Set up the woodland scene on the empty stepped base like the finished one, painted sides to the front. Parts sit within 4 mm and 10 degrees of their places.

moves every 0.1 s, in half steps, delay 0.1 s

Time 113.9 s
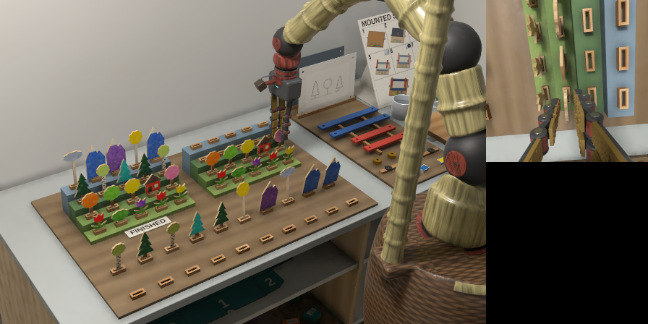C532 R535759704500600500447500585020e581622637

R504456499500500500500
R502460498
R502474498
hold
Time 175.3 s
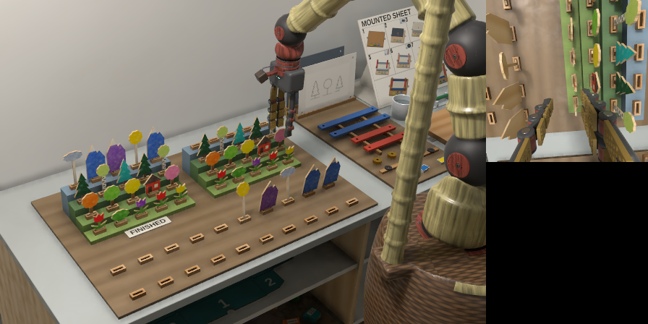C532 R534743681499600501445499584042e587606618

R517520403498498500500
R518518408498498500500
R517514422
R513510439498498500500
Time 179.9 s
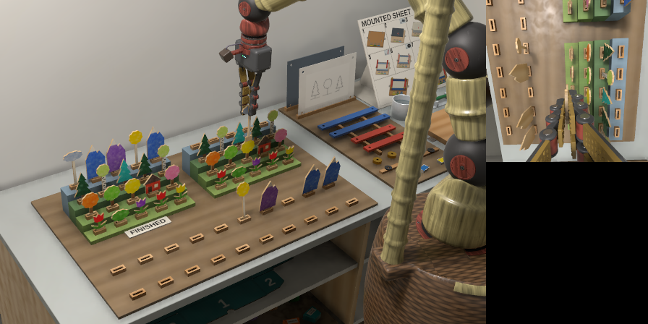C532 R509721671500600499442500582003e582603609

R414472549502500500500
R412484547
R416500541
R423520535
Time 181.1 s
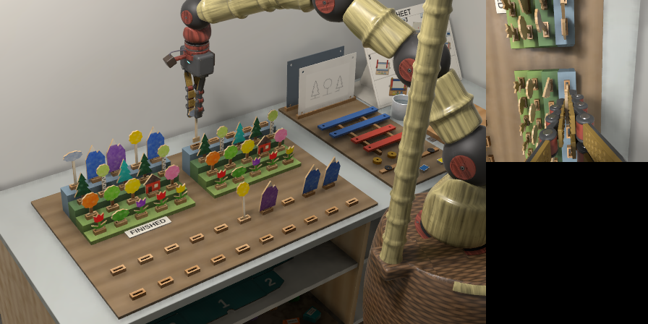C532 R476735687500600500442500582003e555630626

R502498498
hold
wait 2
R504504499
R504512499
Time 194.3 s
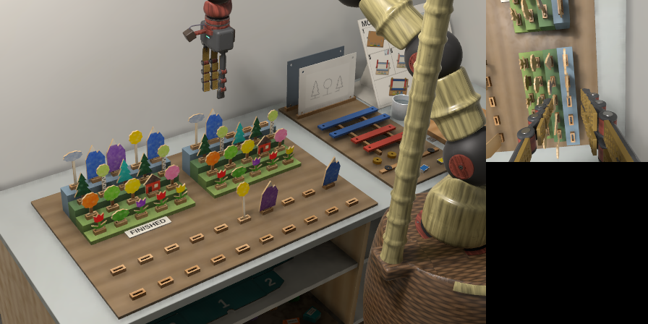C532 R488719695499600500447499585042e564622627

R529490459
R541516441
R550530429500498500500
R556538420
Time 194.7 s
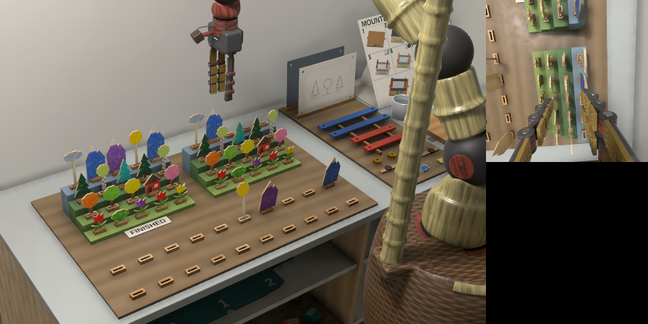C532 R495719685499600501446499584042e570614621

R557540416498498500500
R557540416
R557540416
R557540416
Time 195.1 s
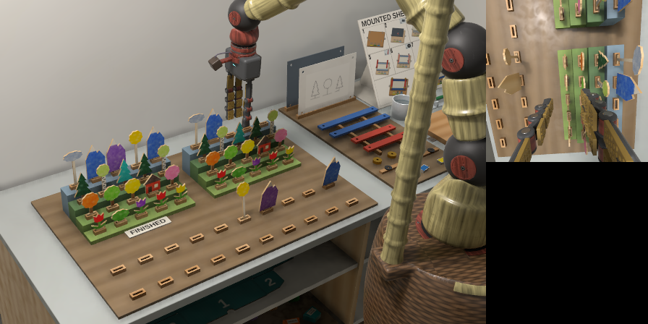C532 R506729667499600500445499583042e577607611

R556542418498498498500
R554546421
R551548425498498500500
R545548434
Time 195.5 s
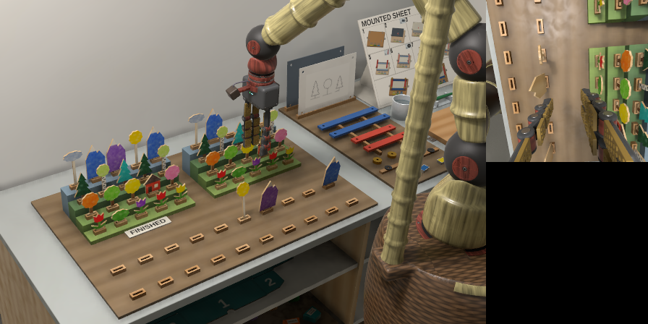C532 R517739650500600500444500583042e583603604

R538544449
R524534466
R514524481500498500500
R508512491
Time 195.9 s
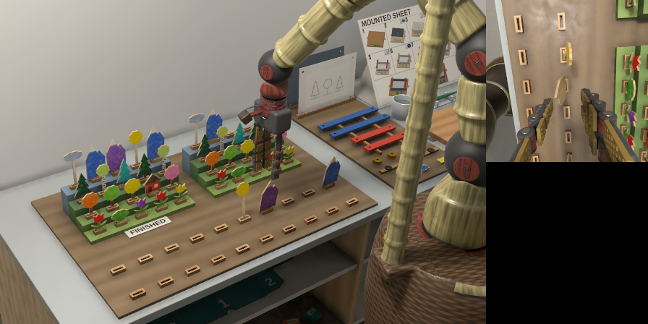C532 R524749640500600500443500582042e584603600

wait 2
R502496498
hold
R502502498
R502508498
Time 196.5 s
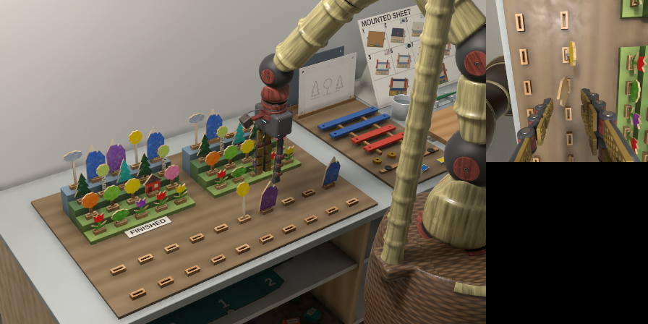C532 R524750639500600500443500582042e583603600

R502522500
R502536500
R504540499
R504534499
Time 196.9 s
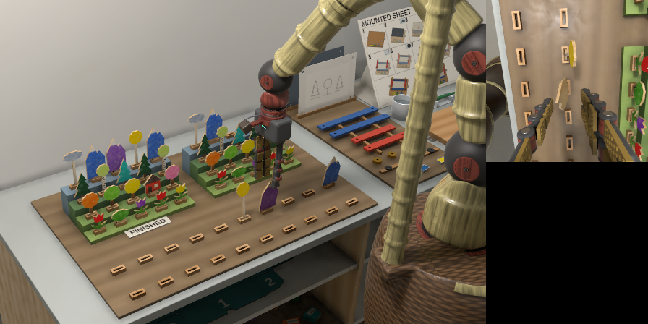C532 R524755640500600500443500582042e580606602

R502526498
R503516497
R502506498
hold
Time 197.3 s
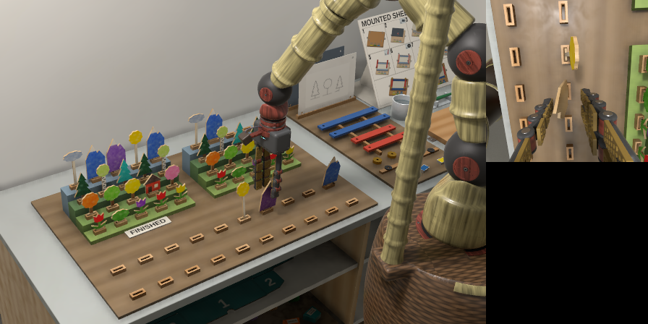C532 R524762640500600499443500582042e577609605

hold
R502496498500500500460
R502496498500500500460
R502496498500500500460
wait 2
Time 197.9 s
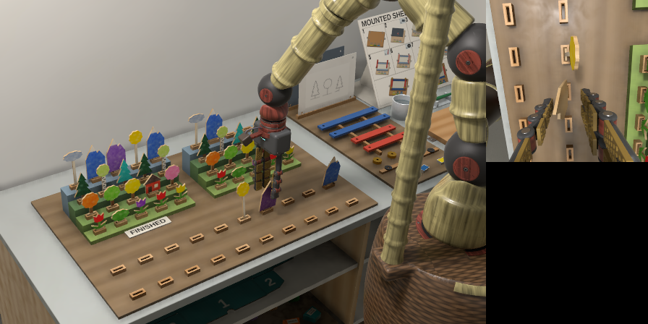C532 R524762640500600500443500582042e577610605

R502496498500500500460
hold
hold
hold
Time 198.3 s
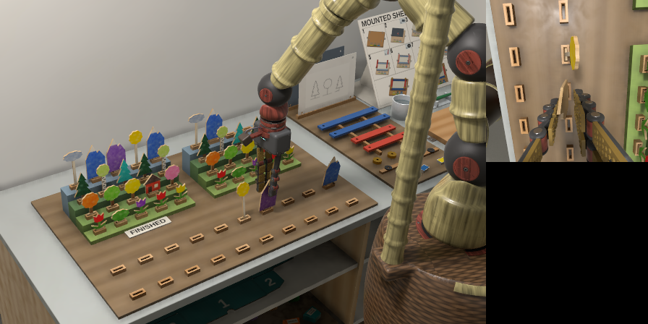C532 R524762640500600499443500582017e577610605

hold
hold
hold
R502494498
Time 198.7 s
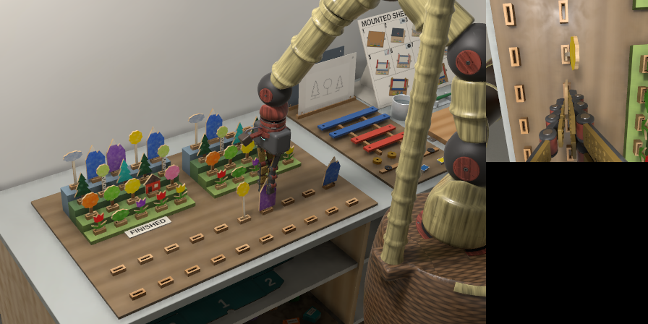C532 R524762640500600499443500582003e577610605

R502486498
R502472498
R502448500
R502426502
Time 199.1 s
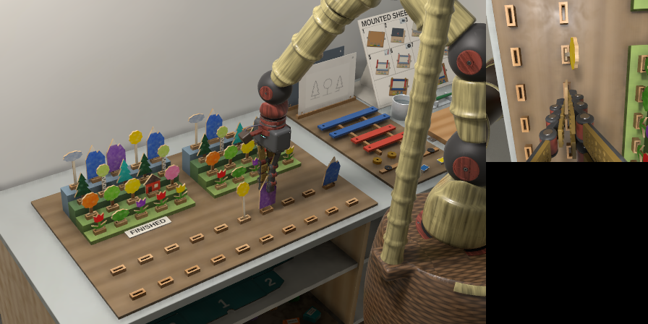C532 R524760640500600500443500582003e578608604

R498416518
R492416539500500500500
R486422558
R481430572
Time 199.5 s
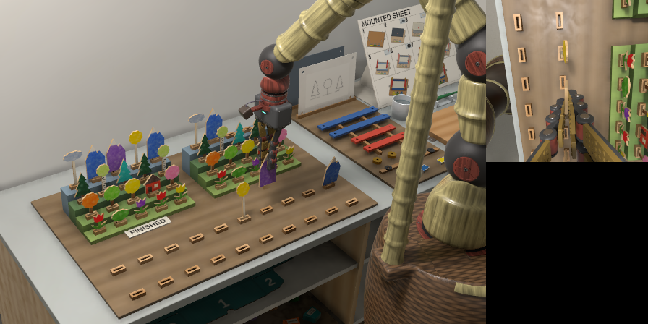C532 R523743644499600500443500582003e586602601

R477436579
R476442583
R474450584
R471456586
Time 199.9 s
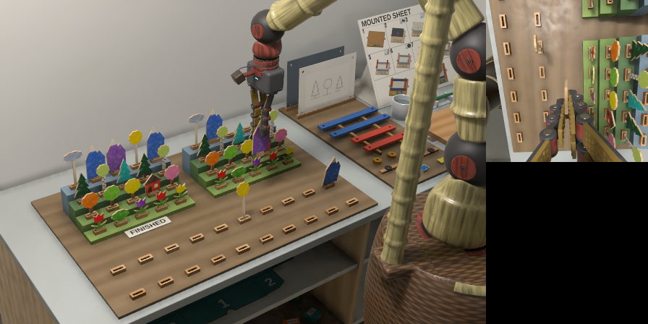C532 R518729661500600499443501582003e585601606

R469460587
R466466591
R462474592
R460486590
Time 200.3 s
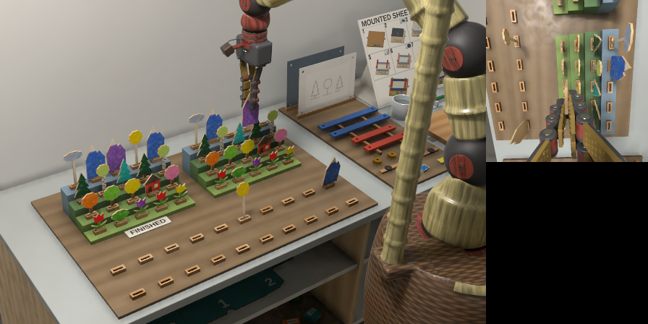C532 R511721680500600499443501582003e580607616

R464504580
R469522569
R475546550503500503500
R483564531
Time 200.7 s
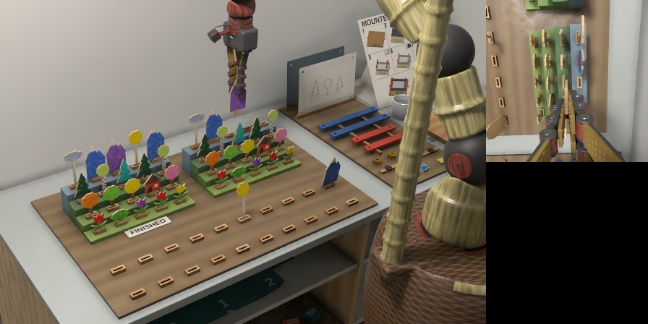C532 R503722699500600499443501582003e572617628

R493566515
R497554505
R502538500
R503522497
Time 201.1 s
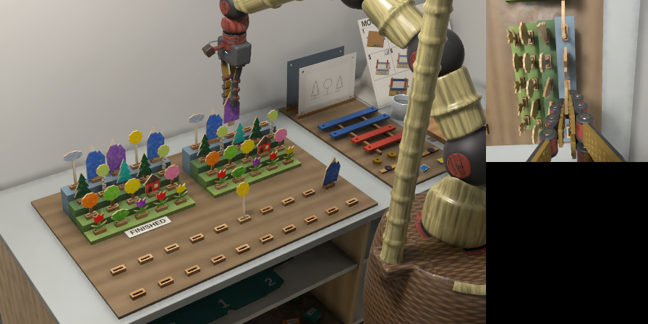C532 R500736704500600500443500582003e567626633

R503508497
hold
hold
R504504499
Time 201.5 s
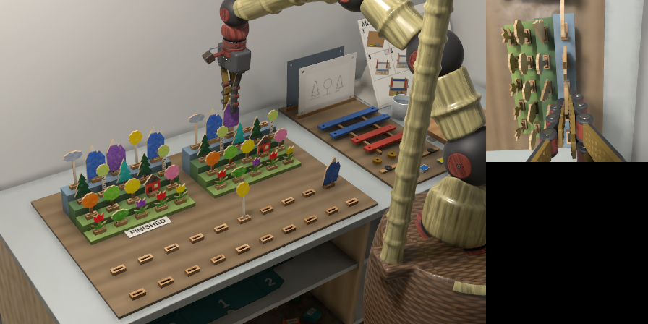C532 R500739704499600500443499582003e567627634

R504512499
R502516498
R502514498
R502508498
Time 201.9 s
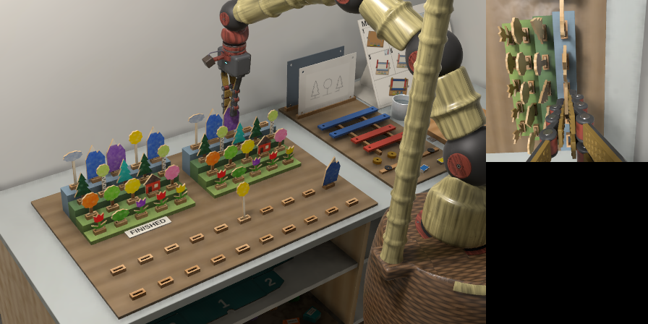C532 R500743704500600500443500582003e566628634

R502502498
R502498498500506500500
R502498498500512500500
hold
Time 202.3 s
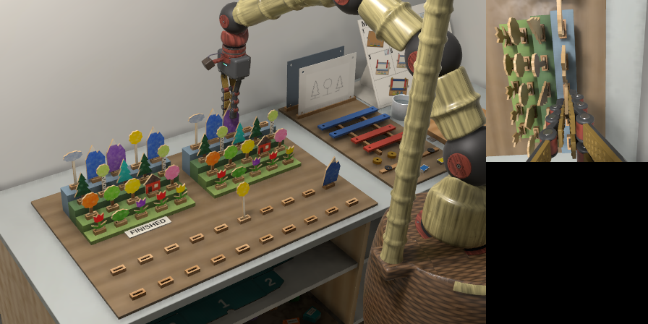C532 R500744704500600500445500584003e566629635

R502498498502504502500
hold
R502498498500502500500
hold
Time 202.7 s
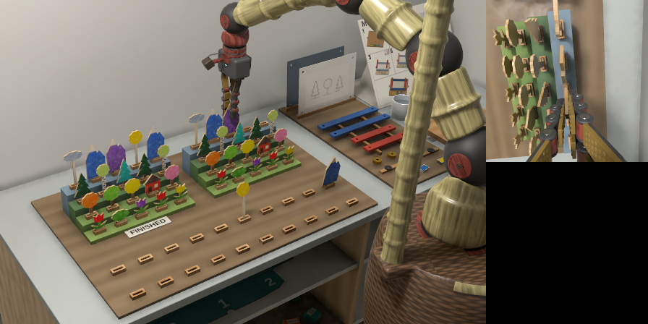C532 R500744704499600501447499585003e566629635

hold
R504498499500502500518
hold
hold
hold
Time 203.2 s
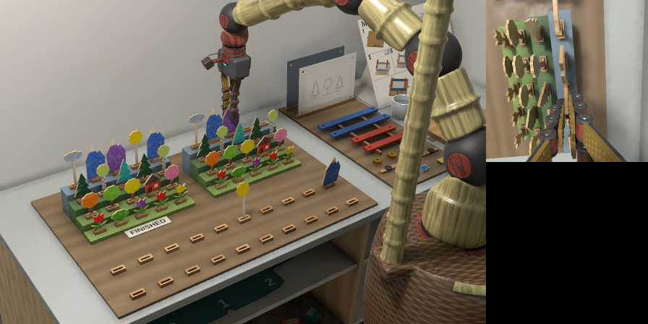C532 R500744704500600500447500585003e566629635

R502496498
hold
hold
hold
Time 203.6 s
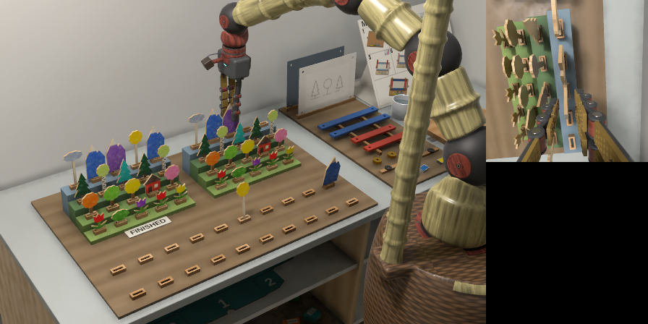C532 R500744704500600500448500585024e566629635

R502494498500500502518
R502482498
R504466499
R502440498
R499422496500498500500
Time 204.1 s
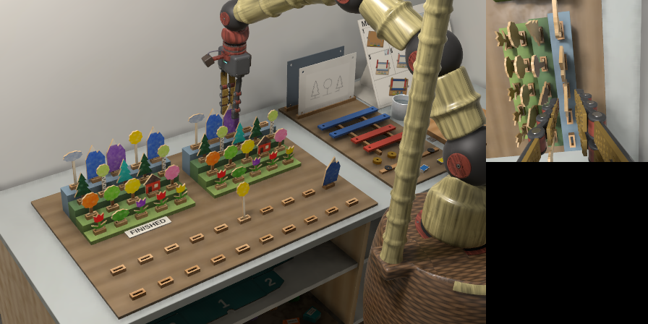C532 R500741704499600500448499585024e567628634

R488424489
R476442477500498498500
R470466451
R471486424500498500500
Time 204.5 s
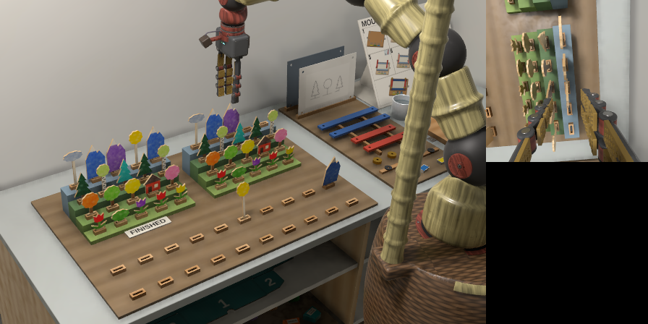C532 R497727702499600500447499585042e568623631

R486508403
R500518396
R513526392498498500500
R521528394
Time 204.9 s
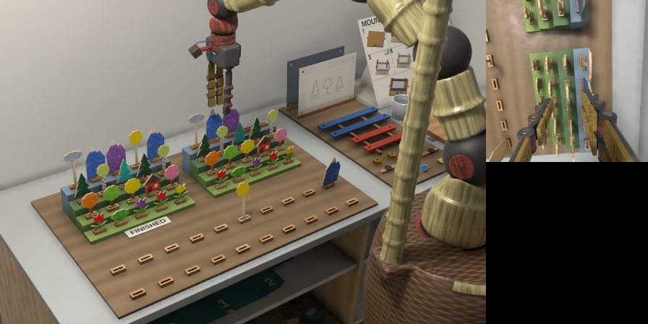C532 R492728683499600501446499584042e568616620

R526532395
R530534396500498500500
R534534397
R538534400498498500500
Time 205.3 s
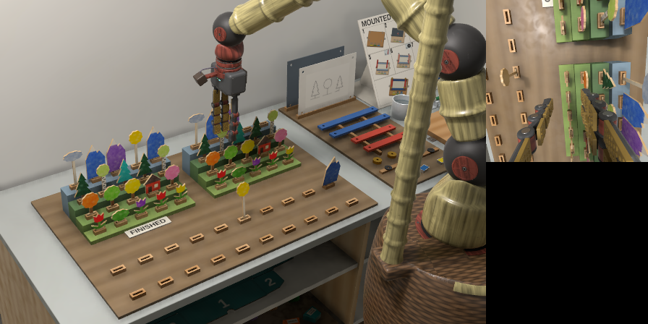C532 R497736660500600501445499583042e571610609

R541534404
R540534408
R535530422498498500500
R529524439
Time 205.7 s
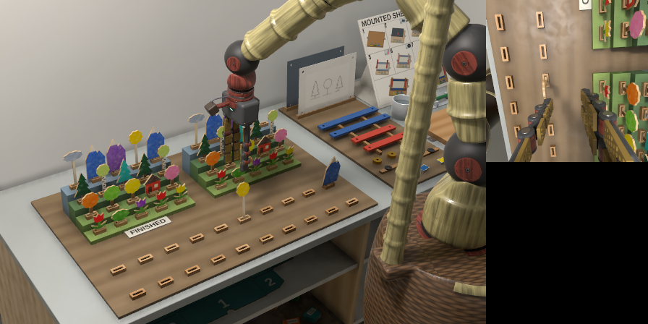C532 R505744639500600501444499583042e575606600

R521518459
R515512477
R508504491
R503498497
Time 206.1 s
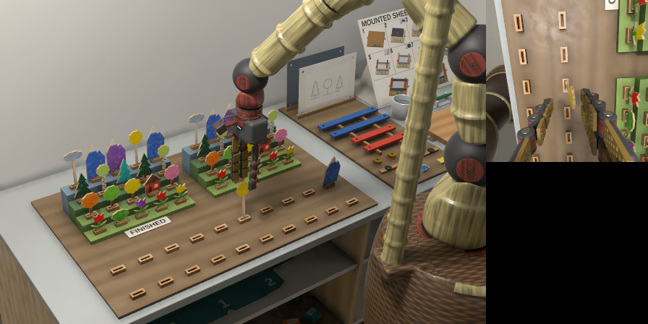C532 R509749629500600500443500582042e576606597

hold
hold
R502506498500498502500
R504518499
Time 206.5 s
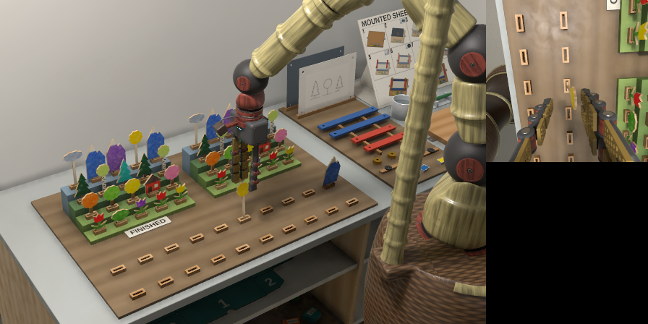C532 R509749629500600500443500582042e576606596

R504530499
R502534500
R502528498
R504514499
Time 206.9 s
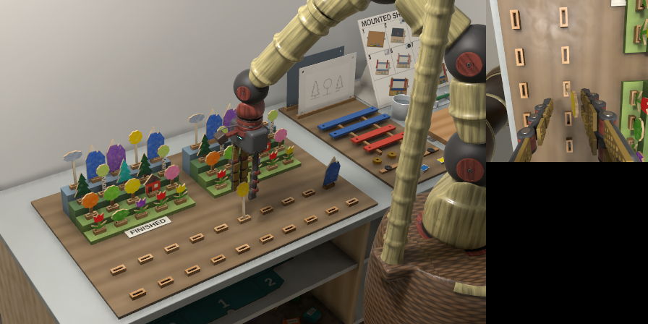C532 R509757629499600499442500582042e573609598

R502502498
hold
hold
R502496498500500500460
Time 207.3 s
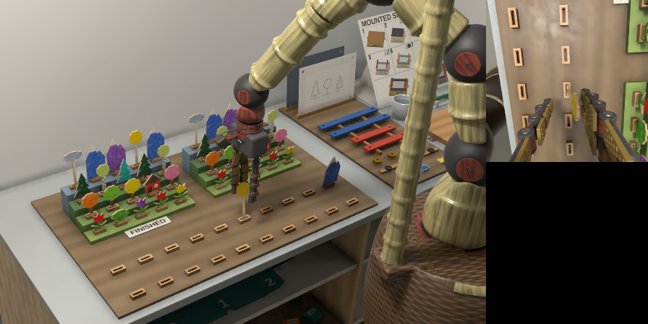C532 R509758629499600499442500582042e572610599

R502496498500500500460
R502496500500500500460
hold
R502496498500500500461
hold
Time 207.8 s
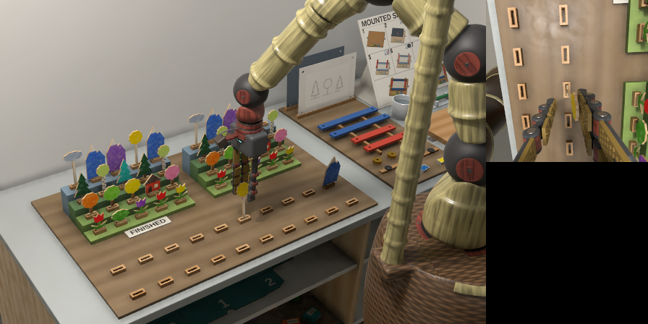C532 R509758629499600499442500582029e572610599

hold
hold
hold
hold
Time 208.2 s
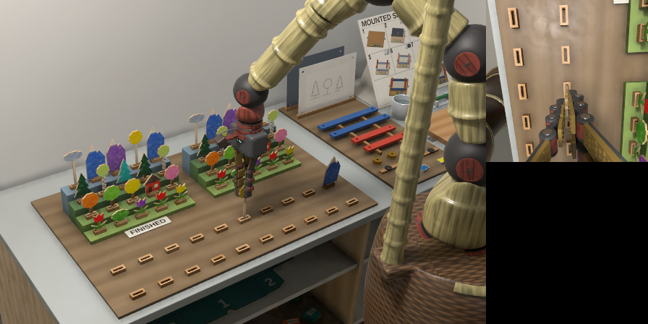C532 R509758629500600499442500582004e572610599

hold
hold
Re487494505
R502486498
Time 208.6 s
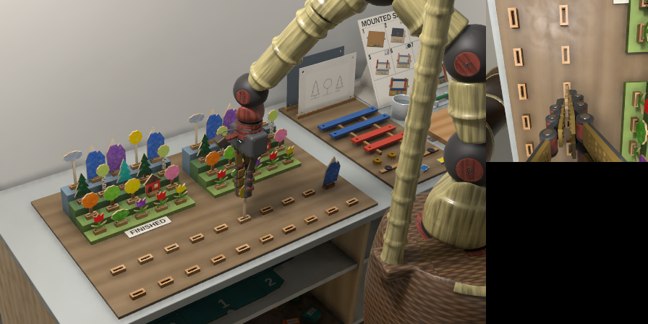C532 R509758629499600499442500582003e572610599

R504472499
R502446498
R503426503
R504416519
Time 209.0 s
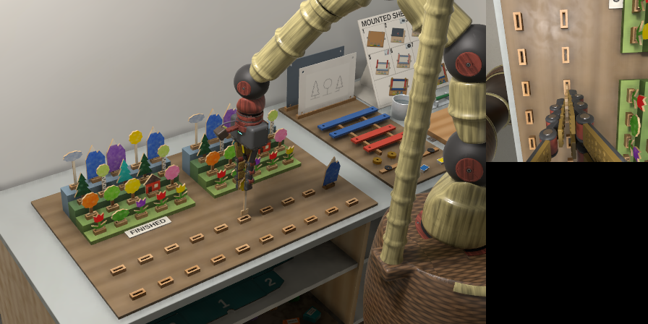C532 R509750629499600500442500582003e574606597

R508418540
R507426563
R508434577
R510442586
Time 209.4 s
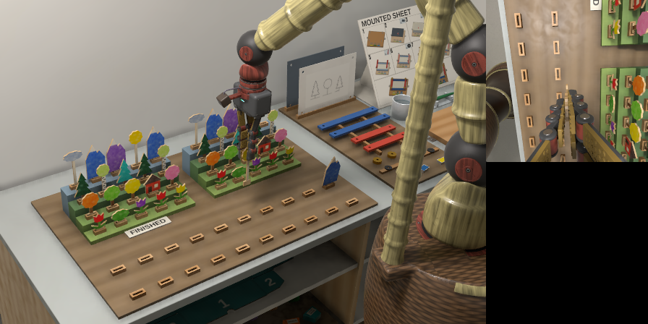C532 R511734640499600499442500582003e582601597

R510446588
R509450590
R509452590
R509454592
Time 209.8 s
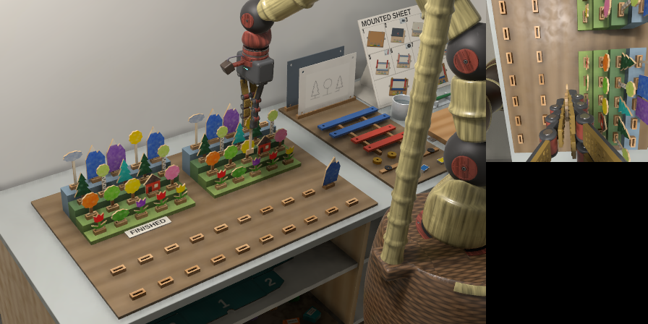C532 R512723659499600499443501582003e584600604

R507458593
R504462597
R503468599
R501478600
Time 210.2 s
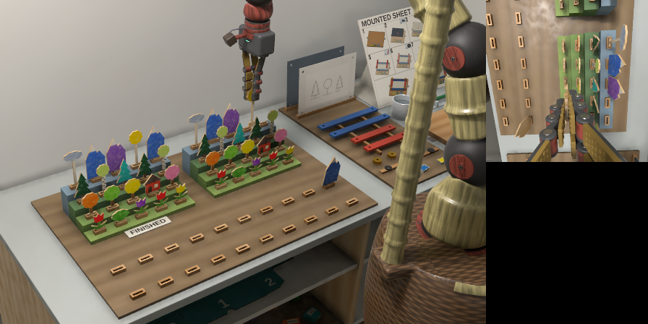C532 R513714681500600499443501582003e583603613

R500492598504500501500
R496516593
R496538585
R496560569
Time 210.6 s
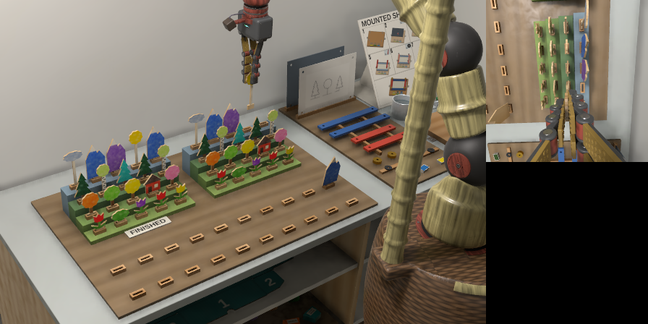C532 R513715702500600499443500582003e579611625

R496572548
R498570526
R502558511
R502538500
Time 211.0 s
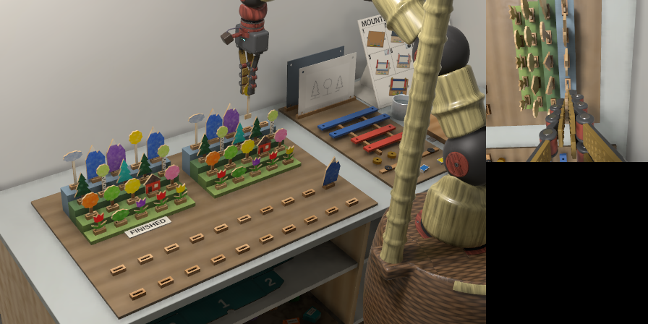C532 R512730712500600500443500582003e574621635

R503522497
R503508497
hold
hold
